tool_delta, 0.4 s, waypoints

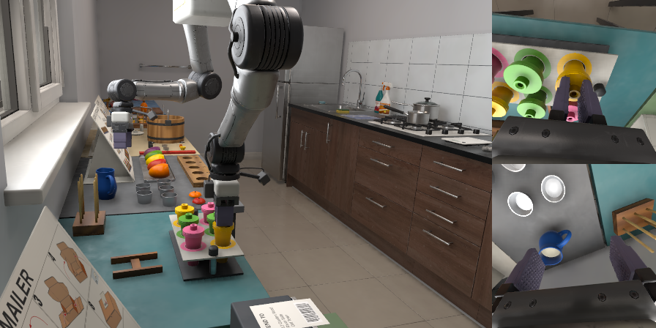R -391 277 1326, 3 99 -15, 12 -15 -98, 94. L -38 365 924, 0 100 0, 21 0 -98, 16. Base. Camera 1262, 1 24 97, 100 -4 0

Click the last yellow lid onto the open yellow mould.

R500500500 L500500504500500501515 B500500500
